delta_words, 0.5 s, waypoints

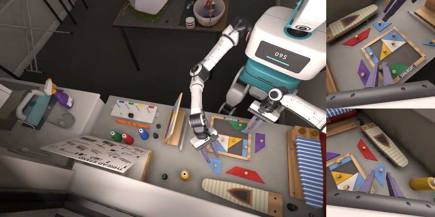R 126 939 183, 30 82 -49, -86 0 -51, 42. L 336 937 322, -31 89 -34, -73 0 68, 14. Base. Camera 1013, -13 88 46, 99 14 0

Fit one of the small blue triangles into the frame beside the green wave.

R left 2 down 4 near 2 ccw 1 L left 3 away 2 cw 21 close 7 B500500500
